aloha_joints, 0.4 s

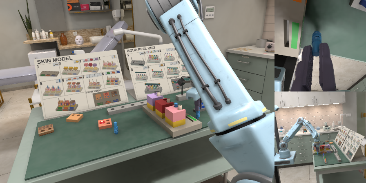R joints -12 40 -50 106 22 62 76, 513 -190 69, 0 0 -100, 51 -86 0, 11. Torso joints 488. Camera -77 265 409, 89 -30 -34, -34 -94 -7
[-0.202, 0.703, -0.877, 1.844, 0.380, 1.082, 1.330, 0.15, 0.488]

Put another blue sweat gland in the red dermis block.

[-0.293, 0.641, -0.924, 1.738, 0.236, 1.245, 1.406, 0.09, 0.488]
